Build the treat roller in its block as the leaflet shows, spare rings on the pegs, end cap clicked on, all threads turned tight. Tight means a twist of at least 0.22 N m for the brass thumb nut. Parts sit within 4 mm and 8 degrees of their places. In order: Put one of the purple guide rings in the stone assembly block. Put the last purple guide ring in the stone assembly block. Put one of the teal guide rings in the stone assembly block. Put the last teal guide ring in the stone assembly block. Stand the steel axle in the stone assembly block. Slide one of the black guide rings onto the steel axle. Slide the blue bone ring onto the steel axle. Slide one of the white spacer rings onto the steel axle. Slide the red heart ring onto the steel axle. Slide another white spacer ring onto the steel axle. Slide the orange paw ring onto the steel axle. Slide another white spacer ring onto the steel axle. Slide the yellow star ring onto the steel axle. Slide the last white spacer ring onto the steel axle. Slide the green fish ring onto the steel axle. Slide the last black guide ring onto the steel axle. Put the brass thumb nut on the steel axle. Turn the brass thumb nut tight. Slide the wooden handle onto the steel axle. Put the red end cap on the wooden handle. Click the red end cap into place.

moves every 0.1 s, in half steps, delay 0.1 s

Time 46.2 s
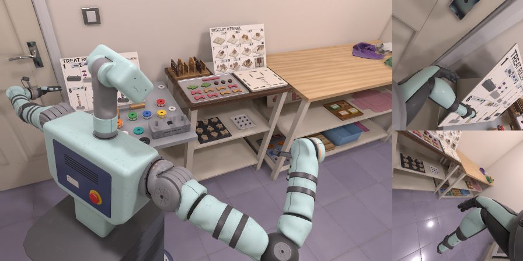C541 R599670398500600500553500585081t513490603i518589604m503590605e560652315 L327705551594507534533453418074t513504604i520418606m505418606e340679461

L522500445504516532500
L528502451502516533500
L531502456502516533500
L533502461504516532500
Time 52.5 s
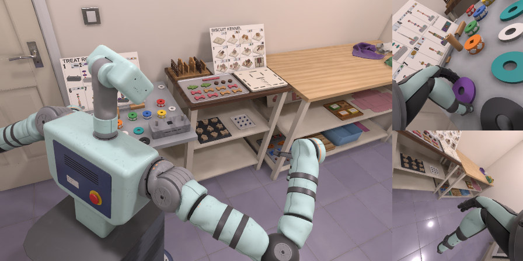C541 R599671398500600500553500585081t513490603i518589604m503590605e560652315 L382734504500600501484501401061t513496604i520423605m506422605e328683426

L499498498t500493500i500504500m500504500
L499488498t501494500i500502500m500503500
L499476498t501496500m500502500
L500458500i499502500
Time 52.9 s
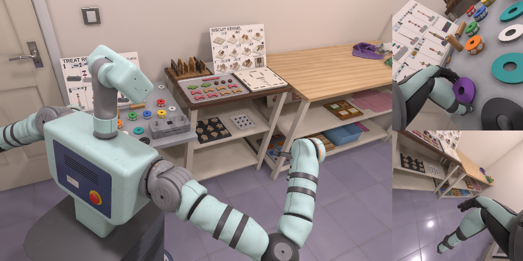C541 R599670398500600500553500585081t513490603i518589604m503590605e561652315 L382733504500600501484501401061t513496604i520423605m506423605e328683426

L505448502500504500500t500497500i499502500m500501500
L528452505500512500500i500501500
L553462510500518500500
L577472512502526499500t500497500
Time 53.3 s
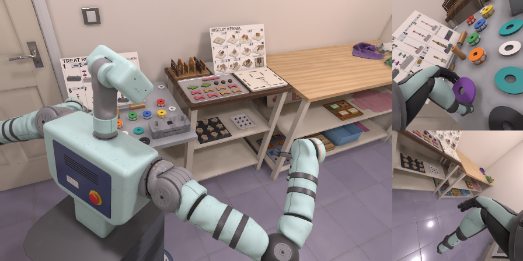C541 R599670398500600500553500585081t513490603i518589604m503590605e560652315 L386724505500600501478501402062t513497604i520422605m506423605e326678430

L593478515502532499500
L598480517499534498500t500498500m500501500
L598480517499534498500
L598480517499534498500e553512580
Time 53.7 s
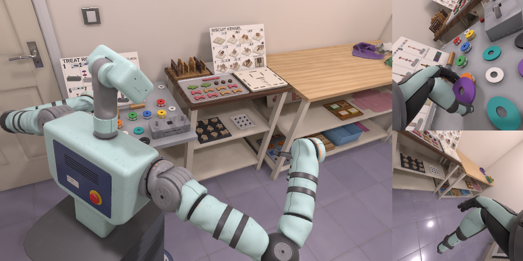C541 R599670398500600500553500585081t513490603i518589604m503590605e560652315 L407719509500600501456501410062t513497604i520422605m506422605e331677447

L600478516499534498500
L600478516501534497500
L600480516501534497500
L601480518499534498500
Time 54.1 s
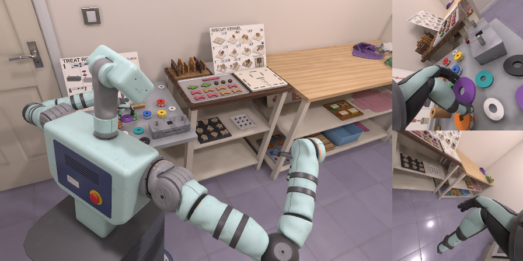C541 R599670398500600500553500585081t513490603i518589604m503590605e560652315 L428715513500600501435501424062t513497604i520422605m506422605e343679465

L601478518499534498500
L597480515501534497500e588520548
L592482514501532497500
L575484512502526499500
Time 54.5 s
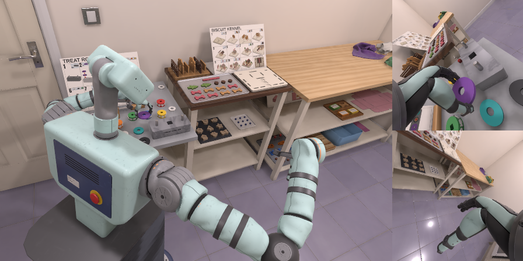C541 R599671398500600500553500585081t513490603i518589604m503590605e560652315 L450712518500600500418500443062t513497604i520422605m506422605e361682478

L554488507502518499500
L526492502499510498500
L506494499
hold
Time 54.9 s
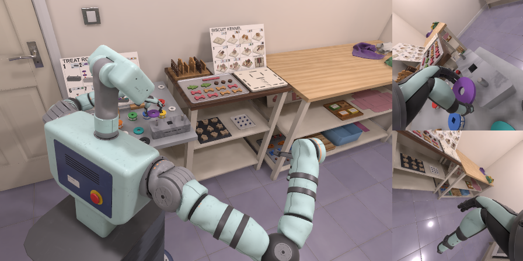C541 R599671398500600500553500585081t513490603i518589604m503590605e560652315 L460710520500600500412500453062t513497604i520422605m506422605e372683483

L497498499
L499498498502500499500
L506498485
L511498471503500501500
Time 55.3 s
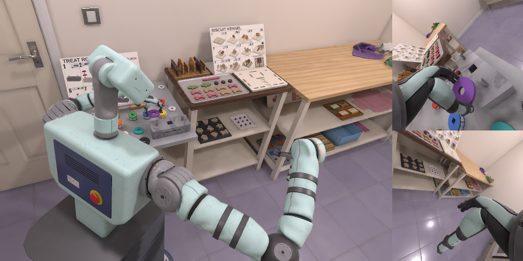C541 R599671398500600500553500585081t513490603i518589604m503590605e560652315 L460710519501600501412501453062t513497604i520422605m506422605e372683483

L516500462
L516498459501500502500
L512498468502500504500
L507500480
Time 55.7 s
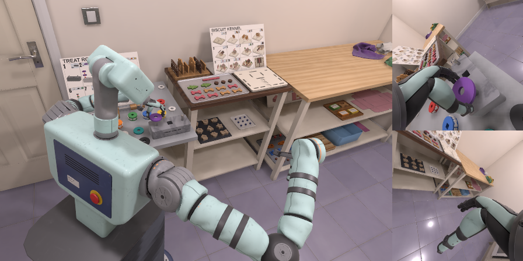C541 R599671398500600500553500585081t513490603i518589604m503590605e560652315 L464710511499600503412501453062t513497604i520422605m506422605e374684483

L503508489
L500516496
L497524499
L497530499
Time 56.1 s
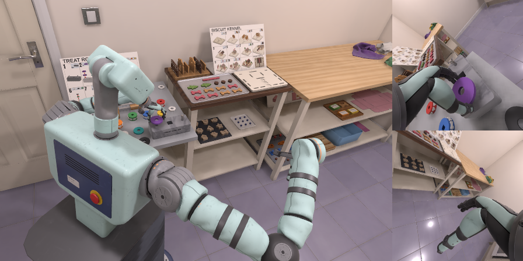C541 R599671398500600500553500585081t513490603i518589604m503590605e560652315 L465713509499600503412500453062t513497604i520422605m506422605e375686483

L497530499
L497528499
L497516499
hold
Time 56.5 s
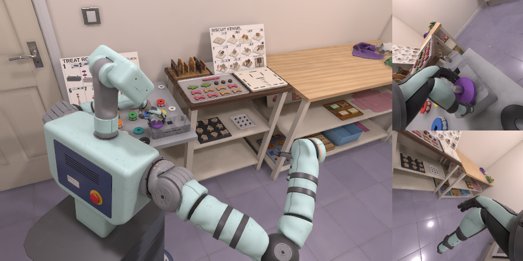C541 R599671398500600500553500585081t513490603i518589604m503590605e560652315 L465720509499600503412500453062t513497604i520422605m506422605e374689480

hold
Lt500498500i500501500
Lt500499500i500501500m500501500
Lt500501500i500499500m500499500
Lt500501500i500498500m500498500
Lt500502500i500497500m500497500
Lt500503500i500497500m500497500
Lt500507500i500495500m500494500
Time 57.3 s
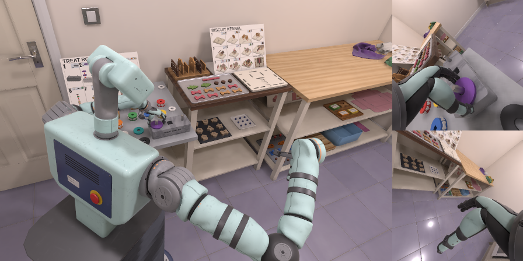C541 R599671398500600500553500585081t513490603i518589604m503590605e560652315 L465720510499600503412500453065t513498604i520421605m506421605e374690480

Li500497500m500496500
Lm500498500
hold
Lm500501500
hold
L497494499
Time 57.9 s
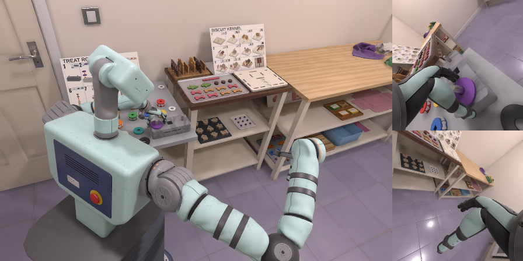C541 R599671398500600500553500585081t513490603i518589604m503590605e560652315 L465720510499600503412500453076t513505604i520417605m506416605e374690480

L497478499
L497460499
L494446494500504500500e501480513
L485440490500510500500
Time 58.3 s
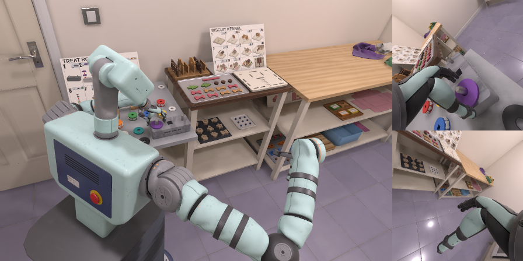C541 R599671398500600500553500585081t513490603i518589604m503590605e560652315 L465716510499600503412500453076t513505604i520417605m506417605e374687481

L471450480499520498500
L459466470499528498500
L451484465497534499500
L449498464497536499500
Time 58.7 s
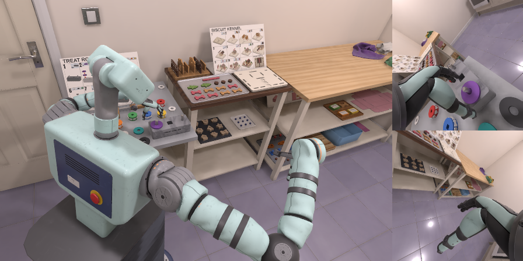C541 R599671398500600500553500585081t513490603i518589604m503590605e560652315 L460706505500600503406501465076t513505604i520417605m506417605e368682482

L447512465497536499500
L449522464498534501500e453504469
L448526463498534501500e459508468
L448526463497536499500e459504468
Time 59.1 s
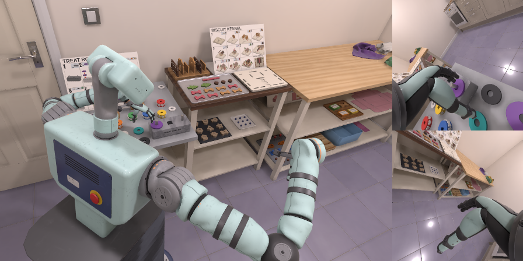C541 R599670398500600500553500585081t513490603i518589604m503590605e560652315 L449708497501600502400501491076t513505604i520417605m506417605e357680477

L449526464497536499500e463502470
L449528464498534501500e468502470
L451540465498532501500
L458550468498530501500
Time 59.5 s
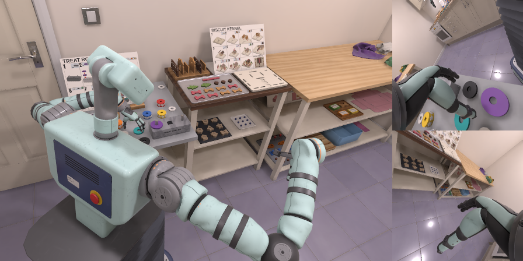C541 R599671398500600500553500585081t513490603i518589604m503590605e560653315 L438715489501600501402501518076t513505604i520417605m506417605e348681469

L472550479498520501500
L488542491
L496524497500502500500
L497508499
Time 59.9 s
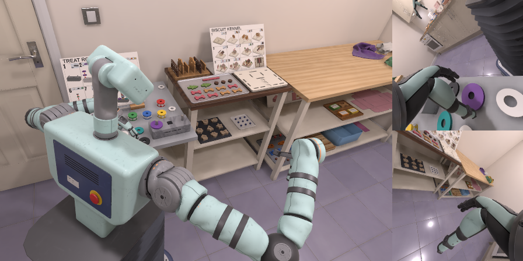C541 R599670398500600500553500585081t513490603i518589604m503590605e560652315 L432725484501600500406501533076t513505604i520417605m506417605e345685463

hold
L499496498
L499498498
L498514501
L498530501
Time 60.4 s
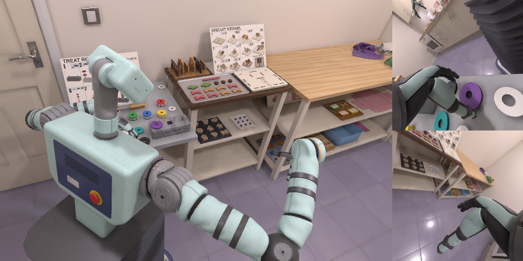C541 R599670398500600500553500585081t513490603i518589604m503590605e560652315 L432727484501600500406501533076t513505604i520417605m506417605e345685462

L499532498
L499528498
L499514498
L497502499501500502500
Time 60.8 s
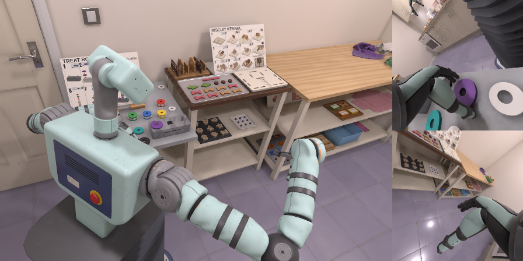C541 R599670398500600500553500585081t513490603i518589604m503590605e560652315 L432734484501600500406501533076t513505604i520417605m506417605e346689460

L497498499
L500498500500500500500
Lt500495500i500505500m500503500
Lt500493500i500507500m500506500
L497498499t500493500i500507500
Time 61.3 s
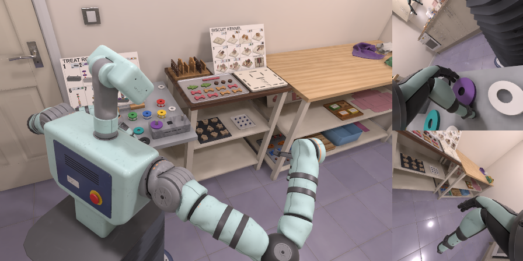C541 R599670398500600500553500585081t513490603i518589604m503590605e560652315 L432734484501600500406501533075t513504604i520418605m506417605e347689460

Lt500495500m500506500
Lt500495501i500504501m500503501
Lt500498501i500502501m500503501
L499496498m500503501
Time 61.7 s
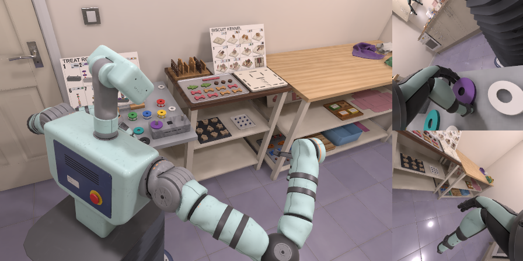C541 R599670398500600500553500585081t513490603i518589604m503590605e560652315 L432734484501600500406501533062t513498604i520424605m506423605e346689460

L499488498t500498500m500501500e503502501
L497476499t500493500i499503500m500502500
L498460501t500489500i499504500m500503499
L502446504
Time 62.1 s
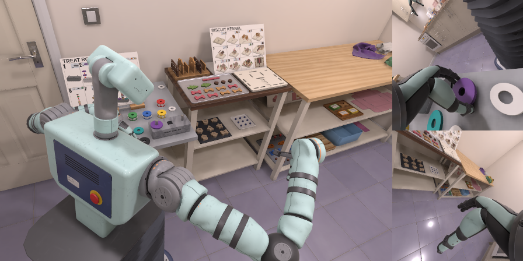C541 R599670398500600500553500585081t513490603i518589604m503590605e560652315 L432731484501600500406501533061t513497605i520424606m506424606e346689461

L511440512500496500500t500491500i500505500
L523438526500490500500
L536436540500486500500
L546436550499482498500
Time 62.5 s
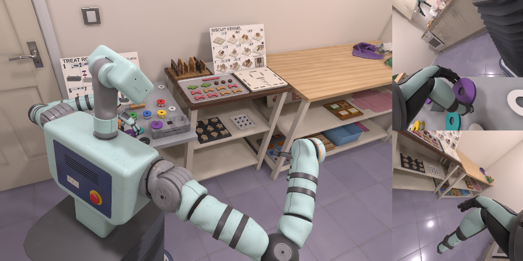C541 R599670398500600500553500585081t513490603i518589604m503590605e560652315 L436718489500600500404500528060t513497605i520424605m506424605e347682467

L554440557499480498500t501492500i499504500e555488550
L559446561500478500500t501493500
L563464566502478499500
L565484569502478499500t500494500i500503500m500502500
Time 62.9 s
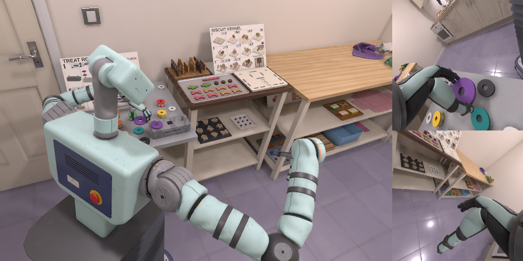C541 R599670398500600500553500585081t513490603i518589604m503590605e560652315 L448706502500600499401500513061t513497604i520424605m506424605e358677479

L564504570502480499500t500495500
L559516566502480499500t500496500i500502500m500501500
L548520551502484499500
L533516535502490499500t500497500
